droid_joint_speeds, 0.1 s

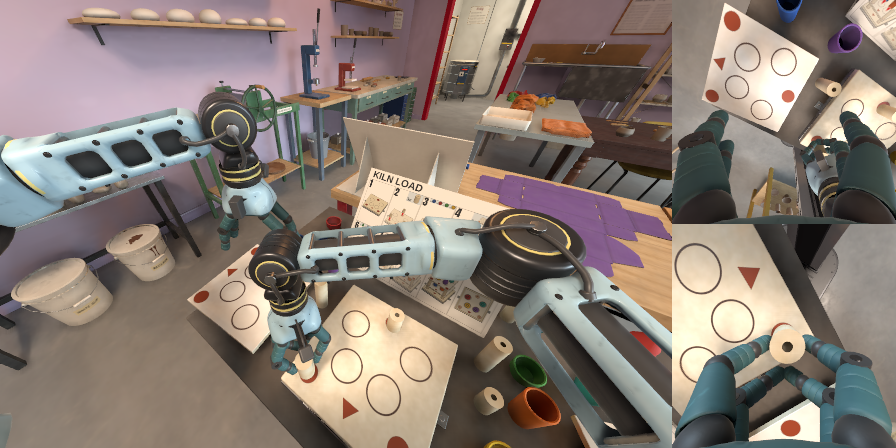R joints 95 -3 -97 93 -75 88 154, 307 87 96, -18 -10 -98, -50 87 0, 26, tips 19 -18 131, 19 24 131, -19 6 127, -19 -6 126. L joints 117 48 -98 104 -70 97 -34, 448 186 245, 0 0 -100, 0 -100 0, 112, tips 19 66 131, 19 -66 131, -19 -66 131, -19 66 131. Torso joints 621. Base. Camera 139 9 552, 77 7 -63, 9 -100 0

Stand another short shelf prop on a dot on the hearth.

[-0.05, 0.01, -0.06, 0.01, -0.05, -0.06, -0.01, 0.90, 0.000, 0.000, 0.000, 0.000, 0.000, 0.000, 0.000, 0.000, 0.000, 0.000, 0.000, 0.000, 0.00, 0.00, 0.00, 0.00, 0.00, 0.00, 0.00, 0.00, 0.000, 0.000, 0.000, 0.000, 0.000, 0.000, 0.000, 0.000, 0.000, 0.000, 0.000, 0.000, 0.000, 0.000, 0.000, 0.00]
